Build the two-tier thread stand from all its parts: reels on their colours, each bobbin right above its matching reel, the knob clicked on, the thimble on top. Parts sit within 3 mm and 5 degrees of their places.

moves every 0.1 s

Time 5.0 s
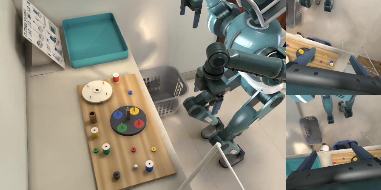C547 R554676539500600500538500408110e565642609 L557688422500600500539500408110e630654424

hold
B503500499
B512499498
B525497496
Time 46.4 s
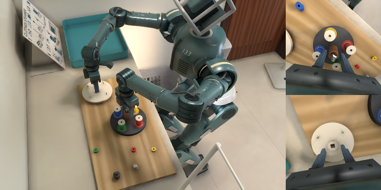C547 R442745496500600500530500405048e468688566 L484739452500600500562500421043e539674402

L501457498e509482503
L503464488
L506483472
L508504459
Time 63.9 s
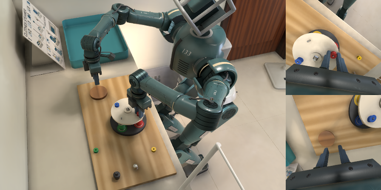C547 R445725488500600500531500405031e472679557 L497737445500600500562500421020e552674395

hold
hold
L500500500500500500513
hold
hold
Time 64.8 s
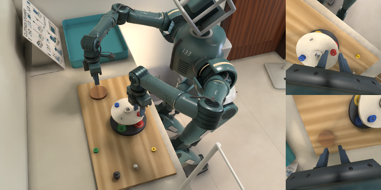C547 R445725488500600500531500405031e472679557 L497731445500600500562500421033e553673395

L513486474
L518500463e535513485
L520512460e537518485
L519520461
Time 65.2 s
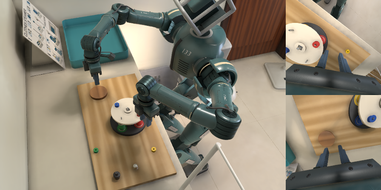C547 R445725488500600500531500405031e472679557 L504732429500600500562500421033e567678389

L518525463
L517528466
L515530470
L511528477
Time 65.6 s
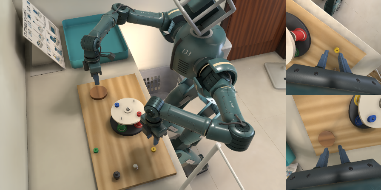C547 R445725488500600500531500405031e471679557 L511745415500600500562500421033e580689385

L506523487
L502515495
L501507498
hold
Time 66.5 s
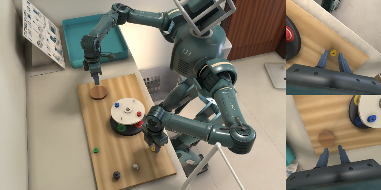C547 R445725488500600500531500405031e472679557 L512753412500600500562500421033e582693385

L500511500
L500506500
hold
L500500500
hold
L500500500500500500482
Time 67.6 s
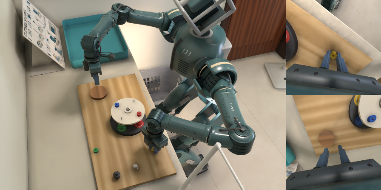C547 R445725488500600500531500405031e472679557 L512756412500600500562500421020e582694385

L500498500500500500494
L500489501
L499478503e499492501
L496467509e493486502
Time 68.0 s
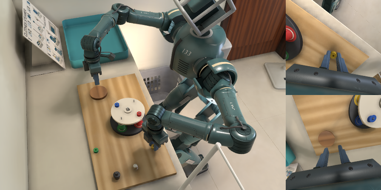C547 R445725488500600500531500405031e472679557 L512749413500600500562500421020e582692385

L493461516e488483502
L489464525e481479503
L486469532e473475506
L484476538e468474509
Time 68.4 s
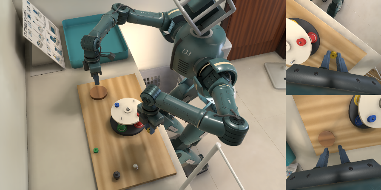C547 R445725488500600500531500405031e472679557 L507734425500600500562499421020e574683387

L482482541e466476511
L482487542e465477514
L481491543e463479517
L481495544e463482519
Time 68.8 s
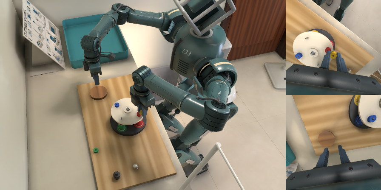C547 R445725488500600500531500405031e472679557 L499729444500600499562499421020e558673393

L481498543e463484522
L483500540e467487522
L485503536
L489505527
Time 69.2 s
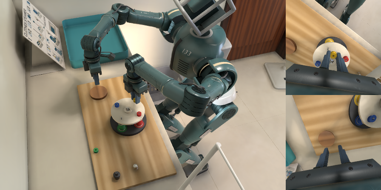C547 R445725488500600500531500405031e472679557 L492730461501600500562499421020e542667403

L492505517
L496503508
hold
hold
hold
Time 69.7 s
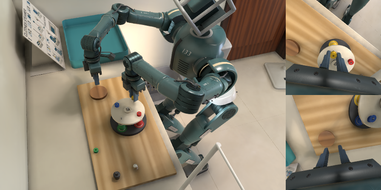C547 R445725488500600500531500405031e472679557 L491731464500600500562500421020e538667406

L500500500
hold
L500502500
L500504500
L500506500
L500508500
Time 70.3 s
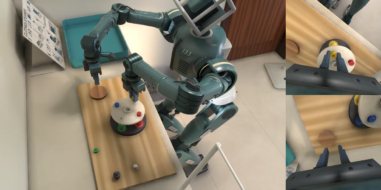C547 R445725488500600500531500405031e472679557 L491732464500600500562500421020e538667406

L500509500
L500508500
L500506500
L500504500
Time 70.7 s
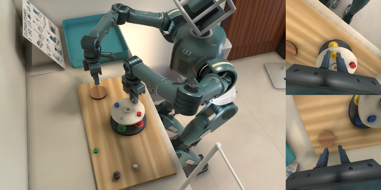C547 R445725488500600500531500405031e472679557 L491736464500600500562500421020e537669406

hold
hold
hold
L500500500500500501513
hold
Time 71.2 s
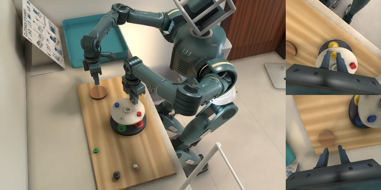C547 R445725488500600500531500405031e472679557 L491736465500600500562500421022e537669406

L500500500500500500500
hold
L499493497
L496481493e506492500
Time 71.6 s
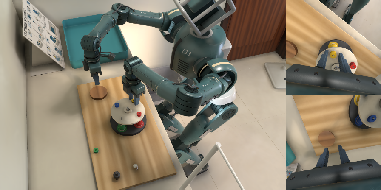C547 R445725488500600500531500405031e472679557 L490735464500600500562500421033e538669406

L488476484e508493499
L479481472e506500496
L472490463e503506494
L470499459e499509495
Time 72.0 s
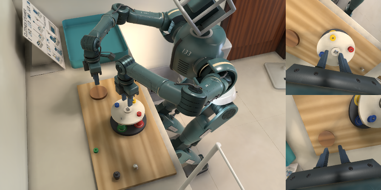C547 R445725488500600500531500405031e472679557 L482727453500600500562500421033e540668404

L470507459e496511497
L471511460
L471514461
L471517461
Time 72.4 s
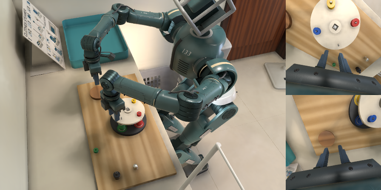C547 R445725488500600500531500405031e472679557 L469731435500600500562500421033e537674403

L471520462
L472522462
L474524465
L476526469
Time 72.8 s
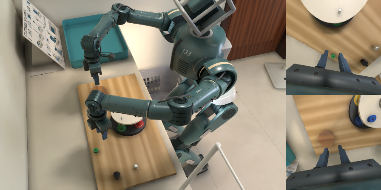C547 R445725488500600500531500405031e472679557 L456741419500600501562500421033e531681405

L480526476
L487522485
L494515493
hold
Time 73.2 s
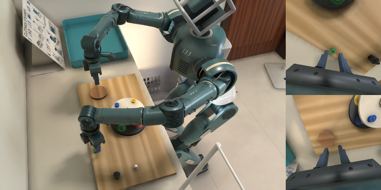C547 R445725488500600500531500405031e472679557 L451750411500600500562500421033e526688407

hold
hold
hold
L499507501
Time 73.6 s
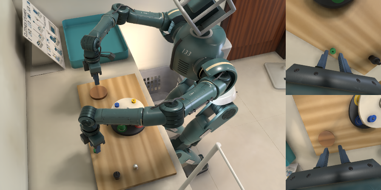C547 R445725488500600500531500405031e472679557 L450751411499600500562500421033e526688407

L499514502e496502502
L500515502e497503501
L500511501
L500507499
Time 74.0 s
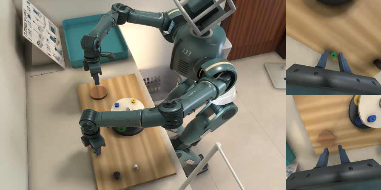C547 R445725488500600500531500405031e471679557 L450757412500600500562500421033e525689408

hold
hold
hold
L500500501500500499482
hold
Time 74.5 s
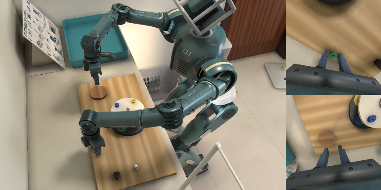C547 R445725488500600500531500405031e471679557 L450757412500600500562500421027e525690408

L500500500500500500500
hold
hold
hold
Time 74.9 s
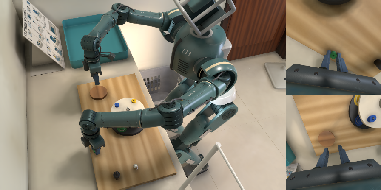C547 R445725488500600500531500405031e471679557 L450757412500600500562500421020e525690408

L502495502500500500494
L505486505
L511476512
L519470520
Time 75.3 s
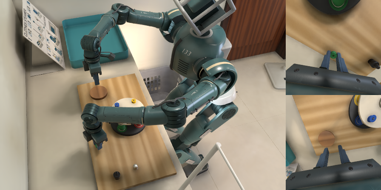C547 R445725488500600500531500405031e471679557 L454749416500600500562500421020e528686406

L524468525
L526468527
L527470528
L528472530e517481496
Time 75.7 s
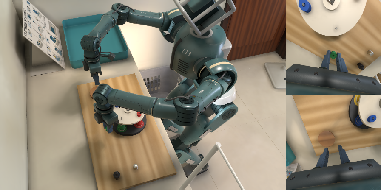C547 R445725488500600500531500405031e471679557 L465735427499600500562500421020e536678402

L528476529e516482497
L527482528
L522492522
L514503515
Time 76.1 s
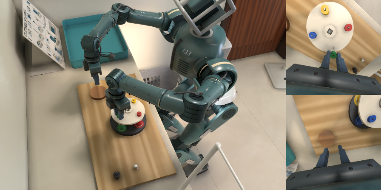C547 R445725488500600500531500405031e471679557 L476729438500600500562500421020e542672401

L507507508
hold
hold
hold
L500502500
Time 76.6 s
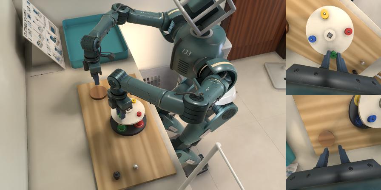C547 R445725488500600500531500405031e471679557 L477731439500600500562500421020e542672400

L500505500
L500507500
L500508500
L500508500
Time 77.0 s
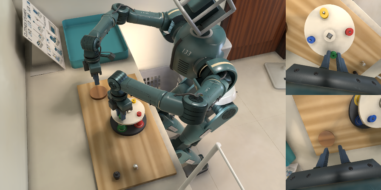C547 R445725488500600500531500405031e471679557 L477734439500600500562500421020e542674400

L500508500
L500506500
L500504500
hold
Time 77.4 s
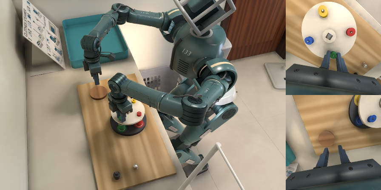C547 R445725488500600500531500405031e471679557 L477736439500600500562500421020e542675400

hold
hold
L500500500500500500521
hold
hold
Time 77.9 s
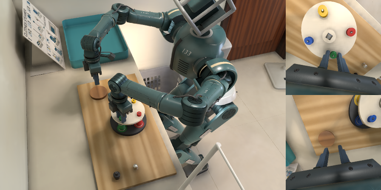C547 R445725488500600500531500405031e471679557 L477737439500600500562500421029e542675400

hold
hold
hold
L500493498
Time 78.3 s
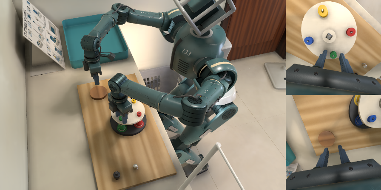C547 R445725488500600500531500405031e471679557 L477737439500600500562500421041e542675400

L500480495500498500500
L499475484500497500500e509491499
L498482466500497500500e514496494
L499493453500496500500e516504490
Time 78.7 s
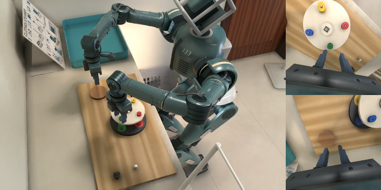C547 R445725488500600500531500405031e471679557 L477728432500600500564500424041e545672399

L499503449500496500500e514510489
L498508450500497500500e511510491
L498512450500497500500
L499515450499496500500
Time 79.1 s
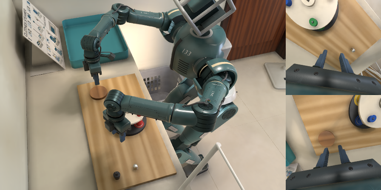C547 R445725488500600500531500405031e471679557 L476731409500600501568501427041e550677394

L499517451499496500500
L498518454500497500500
L498520457500497500500
L499520465499497500500
